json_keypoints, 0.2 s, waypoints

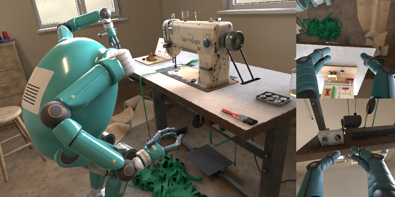R 94 -487 669, 97 -19 14, 19 98 0, 26, tips 0 -22 145, 12 21 147, -12 21 147. L 452 255 881, 11 -4 -99, 34 94 0, 75, tips 0 46 146, 12 -46 146, -12 -46 146. Base. Camera -484 -939 1150, 65 65 -40, 67 -73 -11
{"right": {"points": [-22.6, -464.2, 652.5, 89.6, -509.6, 669.3, 98.4, -464.7, 669.2], "thumb": [0.0, -22.2, 145.5], "index": [11.5, 20.6, 146.7], "middle": [-11.5, 20.6, 146.7]}, "left": {"points": [439.0, 259.6, 999.8, 467.8, 300.1, 880.7, 436.0, 210.7, 880.4], "thumb": [0.0, 46.4, 145.5], "index": [11.5, -45.5, 146.5], "middle": [-11.5, -45.5, 146.5]}, "base": [0.0, 0.0, 0.000]}

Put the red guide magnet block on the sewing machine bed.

{"right": {"points": [-22.6, -464.2, 652.5, 89.6, -509.7, 669.3, 98.4, -464.5, 669.2], "thumb": [0.0, -22.3, 146.0], "index": [11.5, 21.0, 146.8], "middle": [-11.5, 21.0, 146.8]}, "left": {"points": [439.1, 259.7, 999.8, 467.8, 300.1, 880.7, 436.0, 210.7, 880.4], "thumb": [0.0, 46.8, 144.9], "index": [11.5, -45.0, 146.8], "middle": [-11.5, -45.0, 146.8]}, "base": [4.3, -0.9, 0.000]}
